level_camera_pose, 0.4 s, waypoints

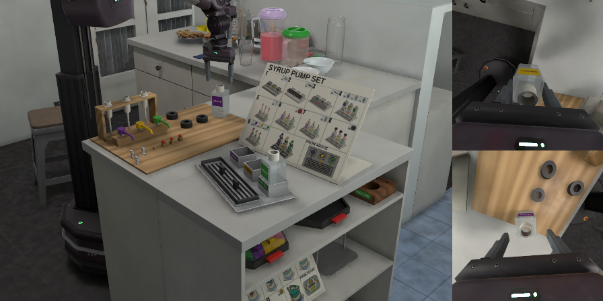R -35 625 1944, 0 100 0, -93 0 37, 80. L -20 521 2217, 0 100 0, 76 0 -65, 55. Base. Camera 783, -1 43 90, 100 1 0
R491656736500600500407500537080 L495630804500600500576500435055 B500500500

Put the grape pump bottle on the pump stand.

R491673735500600500408500540080 L495630804500600500576500435045
